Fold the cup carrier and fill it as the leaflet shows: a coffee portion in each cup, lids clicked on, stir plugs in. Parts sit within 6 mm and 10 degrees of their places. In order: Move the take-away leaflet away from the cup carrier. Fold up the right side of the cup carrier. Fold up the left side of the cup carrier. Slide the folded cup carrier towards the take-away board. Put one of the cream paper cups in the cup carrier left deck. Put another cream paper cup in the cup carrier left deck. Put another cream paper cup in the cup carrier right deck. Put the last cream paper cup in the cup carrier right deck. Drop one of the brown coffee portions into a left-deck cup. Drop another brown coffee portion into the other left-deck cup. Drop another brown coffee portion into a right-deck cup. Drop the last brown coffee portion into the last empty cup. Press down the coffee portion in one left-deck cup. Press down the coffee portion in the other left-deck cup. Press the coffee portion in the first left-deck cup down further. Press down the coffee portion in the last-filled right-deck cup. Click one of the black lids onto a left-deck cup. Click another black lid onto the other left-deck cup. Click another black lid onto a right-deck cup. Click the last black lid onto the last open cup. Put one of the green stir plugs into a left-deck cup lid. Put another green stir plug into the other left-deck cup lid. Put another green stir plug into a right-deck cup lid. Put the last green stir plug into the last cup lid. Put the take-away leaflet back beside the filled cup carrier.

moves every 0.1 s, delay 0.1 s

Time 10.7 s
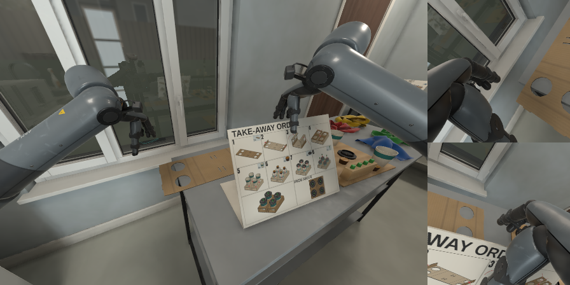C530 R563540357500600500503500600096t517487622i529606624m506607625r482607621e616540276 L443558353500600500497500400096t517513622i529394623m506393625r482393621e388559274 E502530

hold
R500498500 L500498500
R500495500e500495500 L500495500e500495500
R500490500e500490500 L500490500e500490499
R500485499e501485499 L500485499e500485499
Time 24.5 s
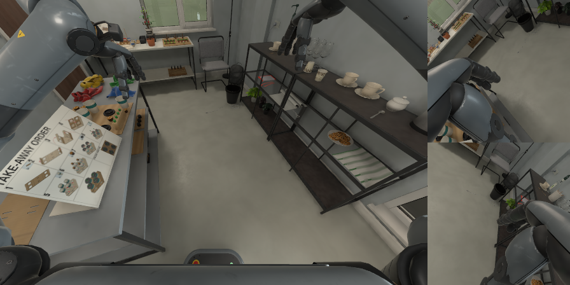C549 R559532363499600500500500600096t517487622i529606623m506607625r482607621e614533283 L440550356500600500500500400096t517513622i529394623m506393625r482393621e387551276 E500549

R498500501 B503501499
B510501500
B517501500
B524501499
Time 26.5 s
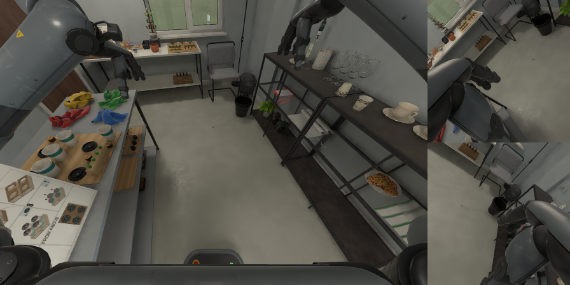C549 R559532363500600500500500600096t517487622i529606623m506607625r482607621e614533283 L440550356500600500500500400096t517513622i529394623m506393625r482393621e387551275 E500549

B556500507
B552500506
B546500505
B541500505
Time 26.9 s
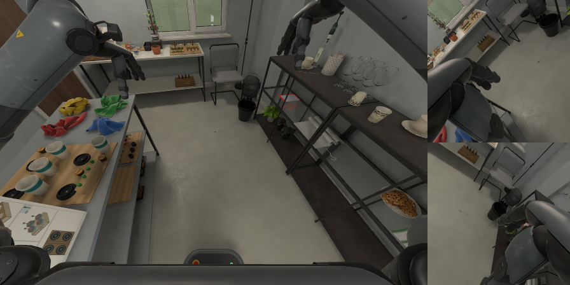C549 R559533363500600500500500600096t517487622i529606623m506607625r482607621e614533285 L440550356500600500500500400096t517513622i529394623m506393625r482393621e387551277 E500549

B535500504
B529500504
B522500502
B516500502
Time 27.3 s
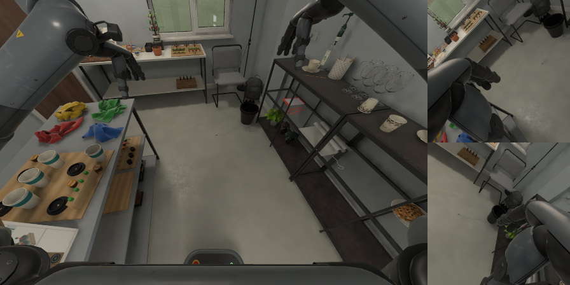C549 R559533363500600500500500600096t517487622i529606623m506607625r482607621e614533284 L440550356500600500500500400096t517513622i529394623m506393625r482393621e387551276 E500549

L500499497 B509500501
B503500502
B501500506
B503500512
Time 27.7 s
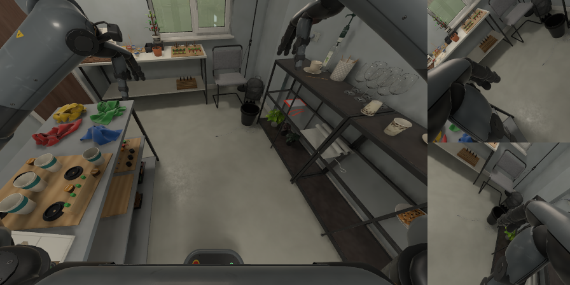C549 R559533363500600500500500600096t517487622i529606623m506607625r482607621e614533283 L440551356500600500500500400096t517513622i529394623m506393625r482393621e387551274 E500549

B505500520
B507500526
R498501503 L498501502 B509500531
R498500501 B511500535
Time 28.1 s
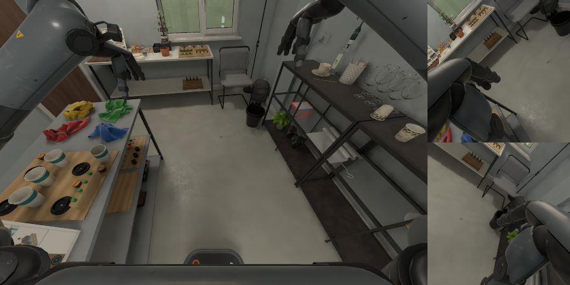C549 R559532363499600500500500600096t517487622i529606623m506607625r482607621e614533283 L440550356500600500500500400096t517513622i529394623m506393625r482393621e387551275 E500549

L499500499 B513500540
B514500546
R499500500 B516500551
B518501556
